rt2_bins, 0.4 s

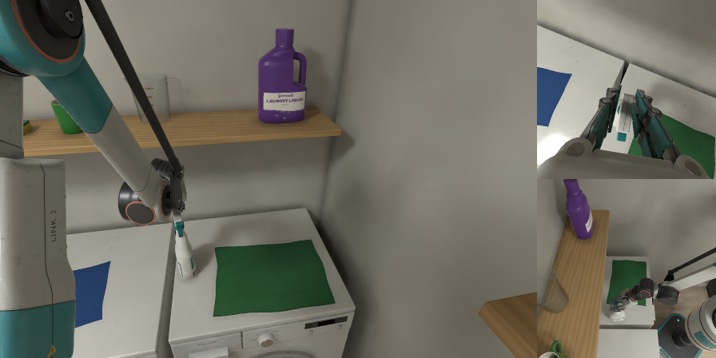R 412 -496 298, 50 -36 -79, -58 -82 0, 28. Camera -242 -53 851, 47 -71 -52, -83 -56 1

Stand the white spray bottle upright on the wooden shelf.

0 128 127 128 128 128 128 122
